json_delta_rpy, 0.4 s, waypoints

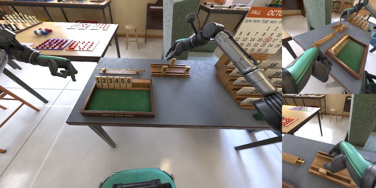R 721 -215 105, -1 57 -82, 99 -11 -9, 16, tips 15 25 124, 15 69 126, 6 44 74, -10 40 66, -22 40 59. L 573 272 84, -53 -48 -70, -75 64 13, 0, tips 21 -44 81, 18 -48 125, 6 -43 74, -10 -40 66, -22 -39 60. Base. Head -5 33. Camera 220 -8 387, 63 -7 -77, -8 -100 3

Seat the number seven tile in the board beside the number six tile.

{"right": {"position": {"x": 37.6, "y": -67.7, "z": -14.8}, "rotation": {"roll": 2.2, "pitch": -4.1, "yaw": -0.3}, "thumb": {"thumb_x": 0.1, "thumb_y": -0.4, "thumb_z": 0.0}, "index": {"index_x": -0.1, "index_y": -0.8, "index_z": -0.1}, "middle": {"middle_x": -0.1, "middle_y": 0.3, "middle_z": -0.5}, "ring": {"ring_x": 0.0, "ring_y": 0.0, "ring_z": 0.1}, "little": {"little_x": 0.0, "little_y": 0.1, "little_z": 0.1}}, "left": {"position": {"x": 0.1, "y": 0.1, "z": -0.2}, "thumb": {"thumb_x": 0.4, "thumb_y": -0.3, "thumb_z": 0.1}, "index": {"index_x": -0.4, "index_y": 0.0, "index_z": -0.5}, "middle": {"middle_x": 0.0, "middle_y": 0.0, "middle_z": -0.1}, "ring": {"ring_x": 0.0, "ring_y": 0.0, "ring_z": -0.1}, "little": {"little_x": 0.0, "little_y": 0.0, "little_z": -0.1}}}
